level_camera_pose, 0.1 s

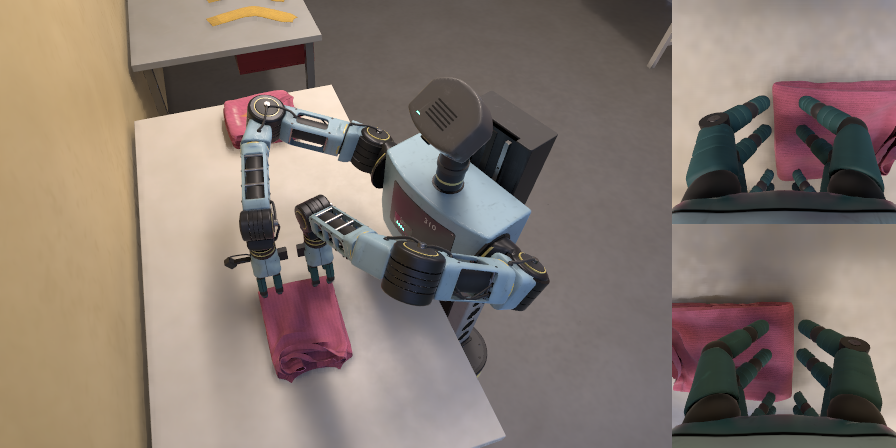R -167 1007 608, 2 100 -7, -24 7 97, 29, tips 19 -23 131, 19 23 131, -19 22 131, -19 -22 131. L -45 1008 639, 3 100 -7, 25 -7 -97, 29, tips 19 23 131, 19 -22 131, -19 -22 131, -19 22 131. Base. Camera 1057, 0 78 62, 100 0 0
R458752402502600493476507597029t500500500i500500500m500500500r500500500 L489752410503600493525493403029t500500500i500500500m500500500r500500500 B500500500

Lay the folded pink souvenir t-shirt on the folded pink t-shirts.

R458754402502600493476508597029 L488754410503600493525493403029t500501500
